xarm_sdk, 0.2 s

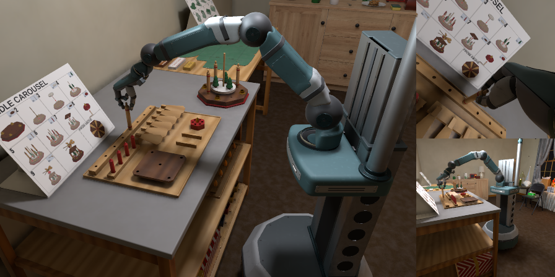R 737 -165 889, 2 -1 -100, 97 -25 2, 6, tips 15 31 125, 15 61 126, 6 44 74. Base. Camera 423 937 1486, 1 -83 -56, -100 -1 -1
arm.set_servo_cartesian([737.2, -165.3, 888.7, 178.9, 0.2, 75.3])
arm.set_gripper_position(57)
arm.move_thumb(15.1, 30.9, 124.5)
arm.move_index(15.3, 61.1, 125.8)
arm.move_middle(5.9, 43.7, 74.0)
base.move(0.0, 0.0, 0.0)

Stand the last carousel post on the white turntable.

arm.set_servo_cartesian([737.2, -165.4, 888.9, 178.9, 0.2, 75.3])
arm.set_gripper_position(6)
arm.move_thumb(15.0, 34.3, 124.5)
arm.move_index(15.8, 56.8, 125.7)
arm.move_middle(5.7, 43.9, 73.5)
